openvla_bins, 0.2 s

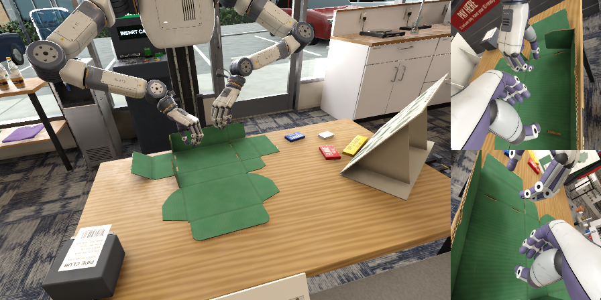R -130 -31 921, 8 93 37, 98 0 -20, 20, tips 15 29 124, 21 65 126, 4 64 125, -12 65 121, -28 67 109. L -10 -109 961, 5 87 49, 67 -39 63, 46, tips 15 -16 124, 21 -77 125, 4 -78 125, -12 -79 122, -27 -80 109. Base. Camera 528, -7 -85 -53

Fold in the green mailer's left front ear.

131 137 129 121 103 115 56 128 128 128 128 128 128 128 128 128 128 128 128 128 128 128 122 120 140 124 102 114 124 128 128 128 128 128 128 128 128 128 128 128 128 128 128 128 128 128 128
